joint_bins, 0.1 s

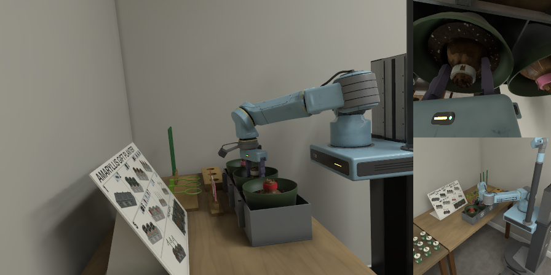R joints -67 84 -83 114 58 97 83, 502 153 117, 0 0 -100, 36 -93 0, 60. Torso joints 580. Base. Camera 684 1058 369, -5 -99 -12, -99 6 -9

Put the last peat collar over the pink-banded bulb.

128 126 127 128 126 128 128 213 128 128 128 128
